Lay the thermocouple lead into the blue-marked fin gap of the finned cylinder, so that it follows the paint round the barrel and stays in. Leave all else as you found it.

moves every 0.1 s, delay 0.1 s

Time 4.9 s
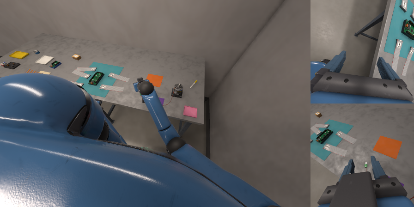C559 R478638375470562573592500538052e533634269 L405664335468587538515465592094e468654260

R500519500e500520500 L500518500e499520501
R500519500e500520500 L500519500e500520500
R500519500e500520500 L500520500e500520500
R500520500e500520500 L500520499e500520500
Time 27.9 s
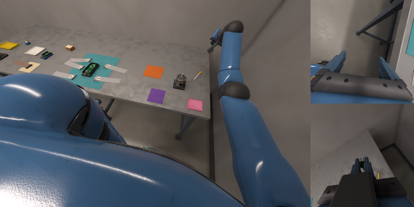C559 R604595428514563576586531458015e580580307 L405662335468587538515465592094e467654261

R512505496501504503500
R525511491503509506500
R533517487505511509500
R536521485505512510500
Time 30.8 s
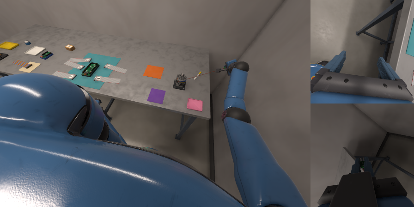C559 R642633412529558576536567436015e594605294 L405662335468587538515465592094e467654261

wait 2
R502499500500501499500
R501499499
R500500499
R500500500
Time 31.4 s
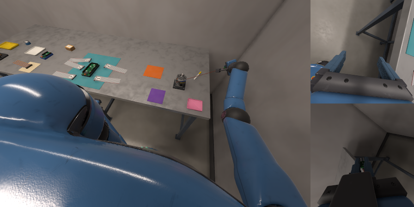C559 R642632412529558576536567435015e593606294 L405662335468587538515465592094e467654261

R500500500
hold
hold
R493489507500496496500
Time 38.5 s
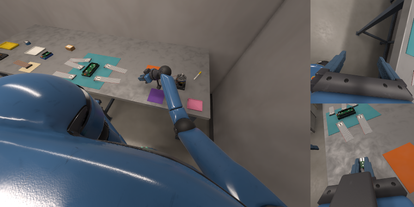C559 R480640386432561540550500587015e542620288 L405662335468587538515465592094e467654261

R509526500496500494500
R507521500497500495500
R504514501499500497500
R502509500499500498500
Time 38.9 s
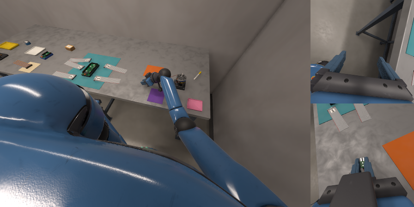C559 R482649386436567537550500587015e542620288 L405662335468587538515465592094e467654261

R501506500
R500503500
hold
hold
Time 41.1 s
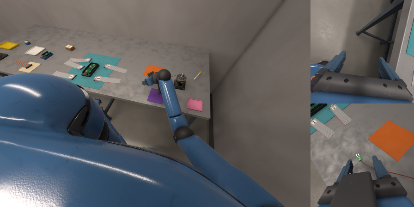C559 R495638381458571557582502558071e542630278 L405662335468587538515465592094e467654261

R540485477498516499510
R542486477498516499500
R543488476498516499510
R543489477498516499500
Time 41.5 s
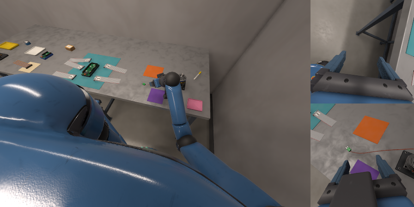C559 R513632370474573563593502536092e547636271 L405662335468587538515465592094e467654261

R543489479498516499500
R544489480498517499503
R544490481498517498500
R542491483498517498500
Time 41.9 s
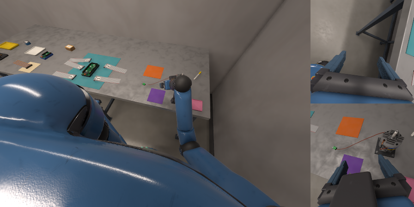C559 R533627361492575566599501511094e550640267 L404662335468587538515465592094e467654261

R540493484497516499500
R535494486498514499500
R528496490498511499500
R514498495499506499500
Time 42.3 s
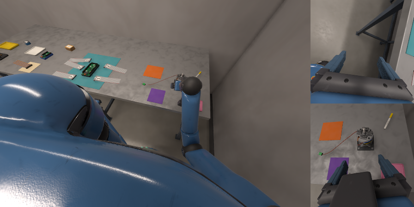C559 R548624355506576564599501490094e553640267 L404662335468587538515465592094e467654261

R504499499
hold
hold
R501492507501505503500
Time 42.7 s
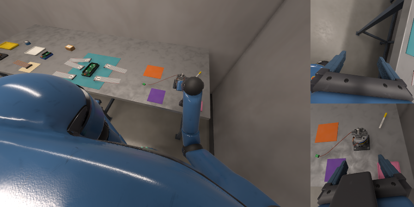C559 R549624355508576564599500488094e553640267 L405662335468587538515465592094e467654261

R502483515502510506500
R503480519503513508500
R503480520504514509500
R503481520504514508500
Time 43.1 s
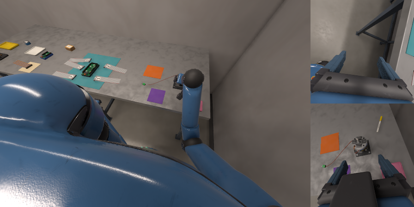C559 R550616363511575566595512470094e552635275 L405662335468587538515465592094e467654261

R503483520504514508500
R503485521504514509500
R503487521504515508500
R503490522504515508500
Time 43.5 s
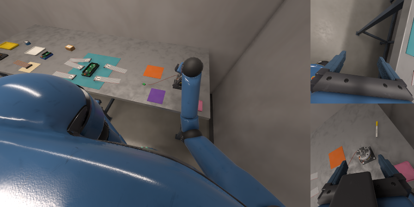C559 R551610372517573566583526451094e550628282 L404662335468587538515465592094e467654261

R503493522504514508500
R504495522504514509500
R504497523504514509500
R504499524504514508500
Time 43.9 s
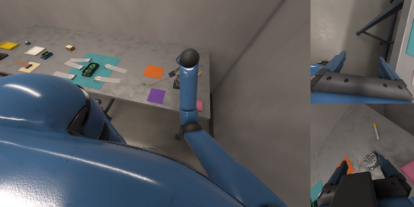C559 R553607382522572566566539436094e550622288 L405662335468587538515465592094e467654261

R503501524504514508500
R503501525504514508500
R504501526504514508500
R504503526504514509500
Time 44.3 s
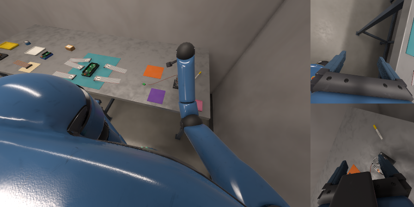C559 R554608394528571564545550426094e549615293 L405662335468587538515465592094e467654261

R504504526504514509500
R503505526504514508500
R503507527504513508500
R503510531504510506500
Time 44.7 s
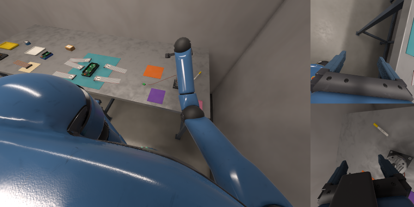C559 R556611406532572562520559422094e549605299 L405662335468587538515465592094e467654261

R504512535503506504500
R503514532501503502500
R502513525
R501507514
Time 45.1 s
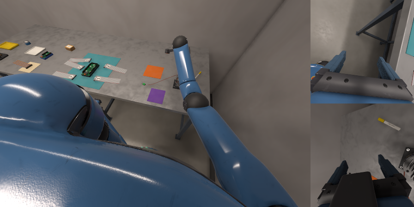C559 R557617419534572561513561422094e549589306 L404662335468587538515465592094e467654261

hold
hold
hold
hold
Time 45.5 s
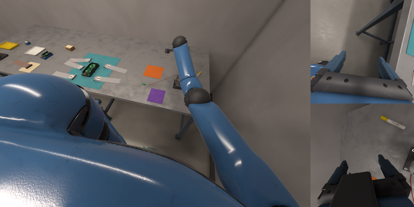C559 R557617421533572561513561422094e549588307 L405662335468587538515465592094e467654261

hold
R500500500
hold
hold
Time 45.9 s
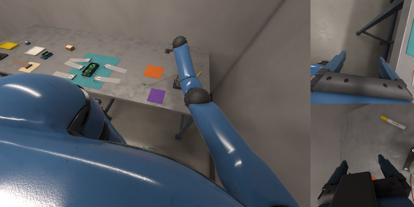C559 R557617421533572561513561422094e549588306 L405662335468587538515465592094e467654261

hold
hold
hold
hold
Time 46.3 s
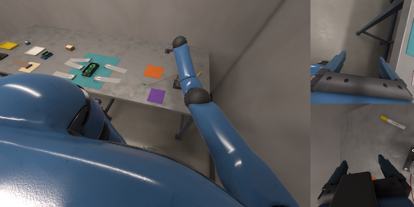C559 R557617421533572561513561422094e549588306 L404662335468587538515465592094e467654261

done
